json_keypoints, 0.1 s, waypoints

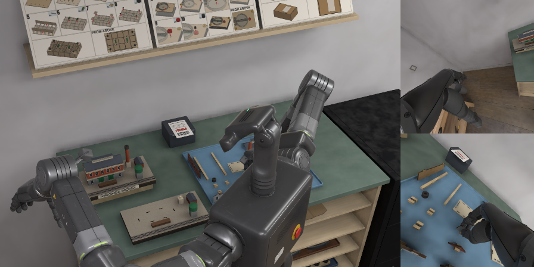R 289 -512 38, 6 -4 -100, 84 -54 7, 0, tips 15 38 125, 24 53 126, 6 53 126, -10 40 66, -21 39 60. L 380 394 502, 0 0 -100, -100 0 0, 96, tips 15 12 123, 21 -106 124, 4 -106 125, -13 -107 122, -28 -104 102. Base. Camera -453 952 1454, 45 -66 -60, -82 -57 1
{"right": {"points": [282.1, -507.1, 157.6, 280.2, -506.4, 37.2, 297.2, -517.4, 38.6], "thumb": [15.1, 37.5, 124.8], "index": [24.0, 52.8, 126.0], "middle": [6.2, 52.9, 126.0], "ring": [-9.6, 40.4, 66.4], "little": [-20.9, 39.3, 59.9]}, "left": {"points": [380.8, 394.7, 621.7, 322.5, 394.4, 501.9, 438.5, 394.5, 501.6], "thumb": [15.0, 12.0, 123.1], "index": [21.1, -105.6, 124.2], "middle": [4.0, -106.2, 125.3], "ring": [-12.6, -106.9, 121.5], "little": [-28.2, -104.4, 102.2]}, "base": [0.0, 0.0, 0.000]}

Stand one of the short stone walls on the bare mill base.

{"right": {"points": [280.5, -507.2, 176.0, 279.9, -506.2, 55.6, 296.8, -517.2, 57.2], "thumb": [16.1, 50.5, 119.8], "index": [22.5, 47.8, 123.2], "middle": [6.2, 48.9, 123.0], "ring": [-9.6, 40.3, 61.8], "little": [-20.1, 39.3, 55.3]}, "left": {"points": [380.9, 395.0, 621.5, 322.9, 394.8, 501.5, 438.9, 394.9, 501.5]}}
